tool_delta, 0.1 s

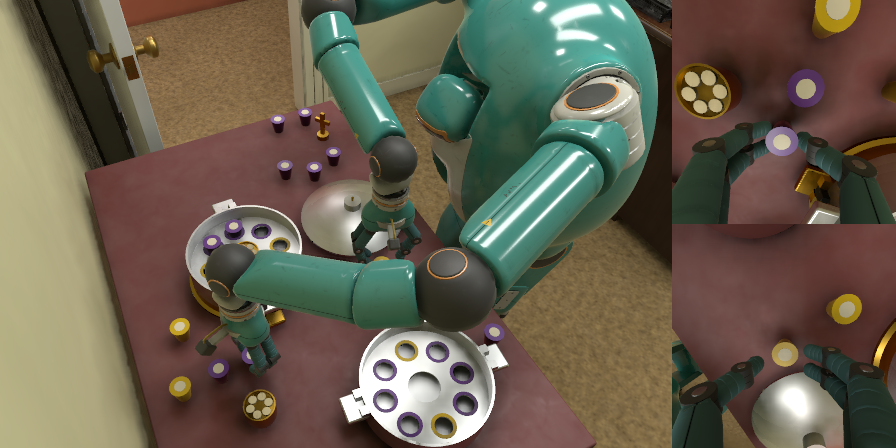R 87 817 636, 0 100 0, -99 0 -11, 43, tips 0 -31 145, 12 29 147, -12 29 147. L -142 845 450, -1 100 0, -70 -1 72, 25, tips 0 21 145, 12 -21 146, -12 -21 146. Base. Camera 1680, 0 75 66, 100 0 0

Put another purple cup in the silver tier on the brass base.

R500500500500500500499t500501500i500499500m500500500 L500501486500500500485t500498499i500502499m500503500
